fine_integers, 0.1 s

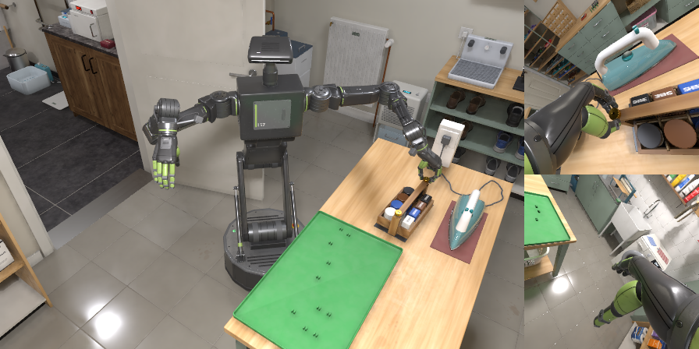R 520 -395 350, 0 0 -100, 99 -16 0, 96, tips 15 -12 123, 21 106 124, 4 106 125, -13 107 122, -28 104 102. L 398 617 128, 0 -1 -100, -49 -87 1, 18, tips 16 -30 124, 24 -65 126, 6 -62 125, -10 -40 62, -21 -39 56. Base. Camera 1633 -233 1256, -76 10 -64, 12 99 0
52039,-39533,35049,23949,20289,-16,9600,1497,-1204,12306,2110,10565,12424,396,10633,12532,-1253,10668,12163,-2814,10436,10223,39754,61744,12840,30267,-7949,73,1774,1577,-3049,12373,2395,-6456,12552,645,-6191,12504,-965,-4023,6214,-2057,-3947,5595,0,0,0

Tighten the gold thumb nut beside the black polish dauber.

52059,-39552,35036,23951,20288,6,9600,1492,-1200,12307,2112,10562,12425,393,10631,12533,-1256,10666,12164,-2816,10434,10224,39786,61701,13061,28137,-13896,278,304,1638,-4208,12040,2251,-5516,12270,627,-5612,12266,-965,-4023,5915,-2033,-3946,5461,5,-7,1
